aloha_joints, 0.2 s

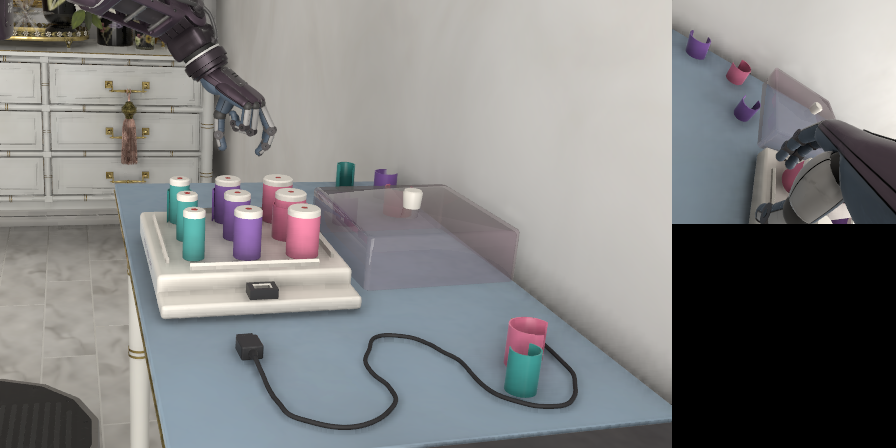R joints 97 76 -115 118 44 -63 82, 466 -339 129, -1 -1 -100, 91 -41 0, 45, tips 13 10 105, 20 67 105, 5 68 105, -8 34 55, -18 33 48. Torso joints 660. Base. Camera 249 -1611 418, 27 92 -30, 96 -26 7
[1.686, 1.323, -2.014, 2.055, 0.764, -1.093, 1.429, 0.55, 0.013, 0.010, 0.105, 0.020, 0.067, 0.105, 0.005, 0.068, 0.105, -0.008, 0.034, 0.055, -0.018, 0.033, 0.048, 0.660, 0.000, 0.000, 0.000]

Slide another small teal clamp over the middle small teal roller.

[1.664, 1.135, -2.018, 1.938, 0.781, -1.062, 1.477, 0.56, 0.013, 0.011, 0.105, 0.020, 0.068, 0.105, 0.005, 0.068, 0.105, -0.008, 0.034, 0.055, -0.018, 0.033, 0.049, 0.660, 0.000, 0.000, 0.000]
